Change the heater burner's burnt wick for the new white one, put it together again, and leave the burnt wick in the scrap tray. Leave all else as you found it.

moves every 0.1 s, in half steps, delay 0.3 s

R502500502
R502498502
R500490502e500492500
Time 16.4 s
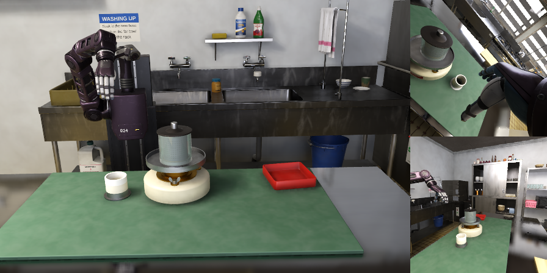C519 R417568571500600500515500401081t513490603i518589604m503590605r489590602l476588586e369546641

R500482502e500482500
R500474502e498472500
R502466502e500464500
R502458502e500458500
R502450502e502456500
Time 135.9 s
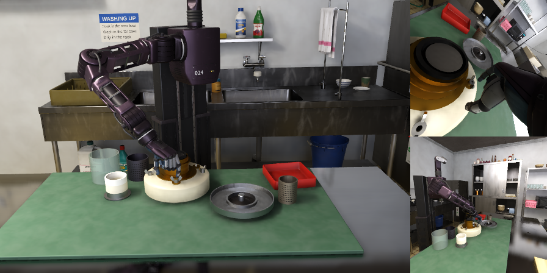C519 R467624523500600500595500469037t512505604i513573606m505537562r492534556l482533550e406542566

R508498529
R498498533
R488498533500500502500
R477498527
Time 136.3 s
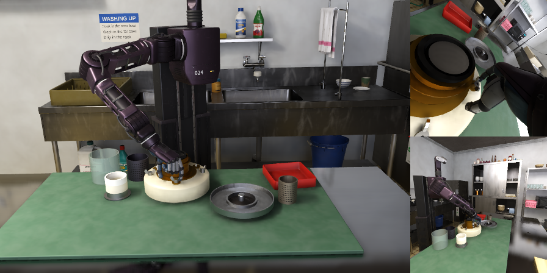C519 R469627525500600500595500469037t512505604i512573606m505537562r492534556l482533550e407543565

R468498514i501496500
R467498500i501495500
R469500488i501494500
R477498478i500494500
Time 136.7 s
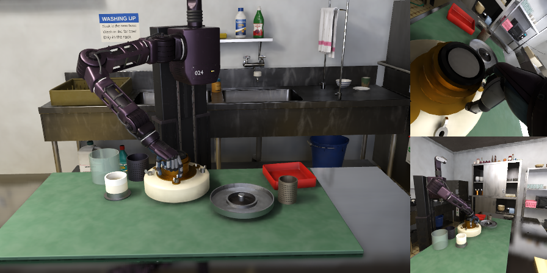C519 R467627530500600500595500468039t512505604i512577605m505537562r492534556l482533550e403542568

R490498471i500494500
R506498468i499496500
R519500470i499498500
R531500480i498501500e526500475
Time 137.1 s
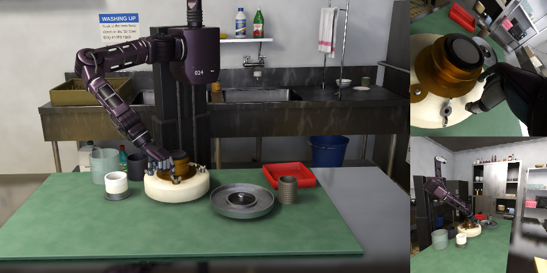C519 R461627528500600500595500469037t512505604i514573605m505537562r492534556l482533550e401542570

R537500489i498504500
R537498503500500500500i498506500
R536500515i499508500
R527500525i499510500
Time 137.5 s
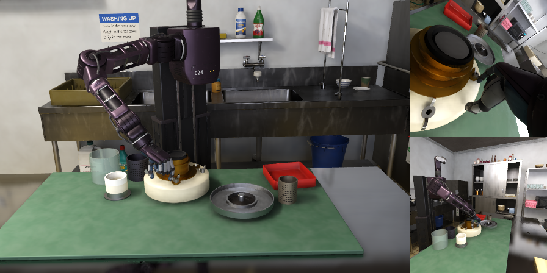C519 R463627523500600500595500469034t512505604i513566605m505537562r492534556l482533550e405543566

R517500533i501509500
R501498536
R486498535i502503500
R474498525i502500500
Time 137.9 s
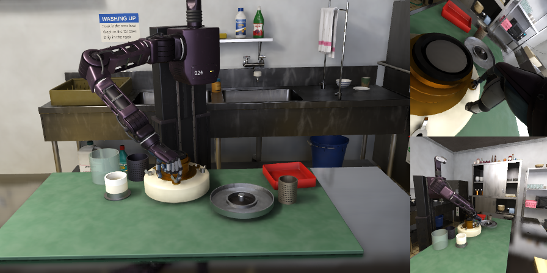C519 R469627524500600500595500469036t512505604i511572605m505537562r492534556l482533550e407542564

R466498515i502497500
R466498503i502495501
R469498490i501492501
R479498478i501491501
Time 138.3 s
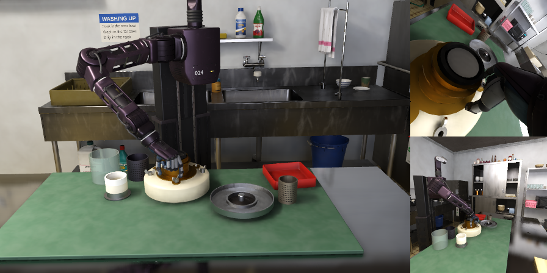C519 R467627530500600500595500469041t512505604i512580605m505537562r492534556l482533550e404541567

R490500469i500491501
R506500468i499493500
R519500472
R530498478
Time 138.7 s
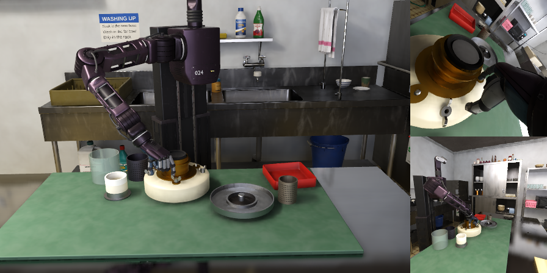C519 R461626528500600500595500469039t512505604i514576605m505537562r492534556l482533550e401542570

R537498489i498502500
R537498503i498505500
R536500515i498508500
R527500525i498511500
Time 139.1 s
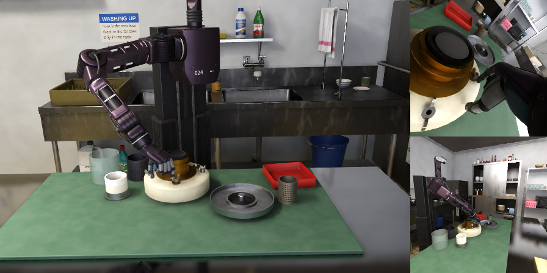C519 R463626523500600500595500469034t512505604i514566605m505537562r492534556l482533550e405543566

R517500535i500513500
R501502538i501512500
R488500535i502507500
R475500527
